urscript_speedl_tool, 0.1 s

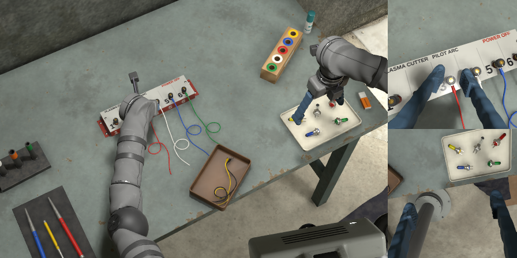R 337 1390 825, 0 100 0, 89 0 45, 124. L -164 1565 943, -2 83 56, 100 1 2, 27. Camera 1624, 0 88 48, 100 0 0

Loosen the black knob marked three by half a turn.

speedl(in_tool([0.000, 0.000, 0.000, 0.00, 0.00, 0.00]), a=5) # right
rq_move(0) # right
speedl(in_tool([-0.001, 0.003, 0.001, -0.59, 0.00, 0.85]), a=5) # left
rq_move(199) # left
